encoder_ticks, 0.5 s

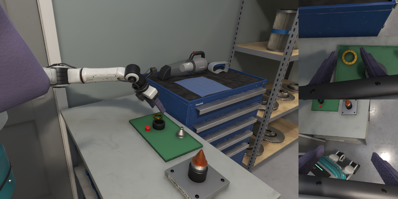R joints 154 44 -98 85 -35 103 34, 338 -159 534, 16 39 -90, 42 -86 -30, 128. L joints 26 67 -22 88 -137 68 46, 550 594 67, 49 34 -80, 57 -82 0, 64. Torso joints 387. Base. Camera 408 -280 533, 10 90 -43, 99 -9 4
3803,2547,931,3017,1645,3217,2439,128,2349,2806,1796,3052,493,2826,2570,64,387,0,0,2048

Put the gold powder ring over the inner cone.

3803,2547,931,3017,1645,3217,2439,128,2335,2773,1779,3005,463,2774,2567,64,387,0,0,2048
